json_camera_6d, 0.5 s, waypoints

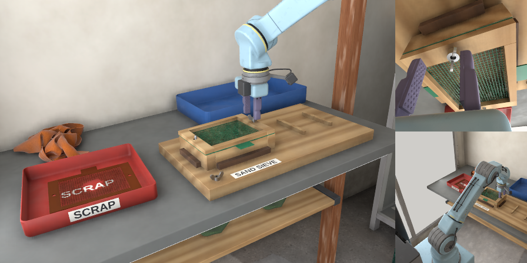R 150 -45 884, 7 91 40, 36 35 -87, 43. Camera 1230, -7 -91 -40
{"arm": {"position": [0.150, -0.045, 0.884], "rotation": [0.932, -0.202, 0.301, 0.356, 0.349, -0.867], "gripper": 0.043}}

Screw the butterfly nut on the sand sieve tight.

{"arm": {"position": [0.131, -0.054, 0.906], "rotation": [0.923, -0.211, 0.322, 0.379, 0.343, -0.860], "gripper": 0.043}}
